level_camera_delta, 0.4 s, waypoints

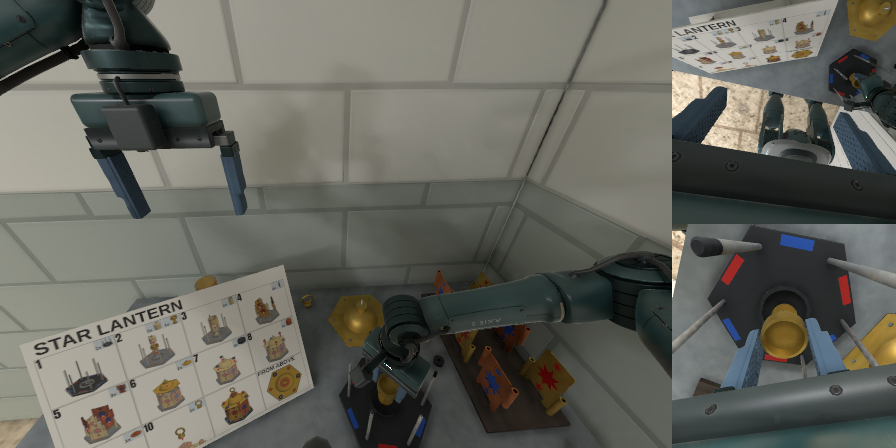R 107 530 230, 0 100 -1, -73 0 68, 44. L -180 132 256, 0 100 0, 100 0 7, 110. Base. Camera 618, 0 53 85, 100 0 0

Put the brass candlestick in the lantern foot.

R500510500500500500492 L500500500 B500500500
